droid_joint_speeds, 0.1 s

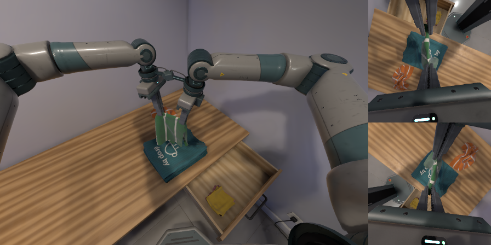R joints 89 30 -87 115 -95 82 24, 553 -48 1201, 10 18 -98, 88 -48 0, 10. L joints 97 23 -99 93 102 -80 -50, 613 49 1198, -7 -10 -99, -88 47 1, 3. Torso joints 932. Base. Head -6 48. Camera 138 -9 1655, 66 -7 -75, -10 -99 0

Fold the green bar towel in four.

[0.00, 0.01, 0.00, 0.01, 0.00, 0.00, 0.00, 0.96, 0.00, -0.01, 0.00, 0.00, 0.00, 0.00, 0.01, 1.00, 0.000, 0.010, 0.121, 0.62, 0.00, 0.00]
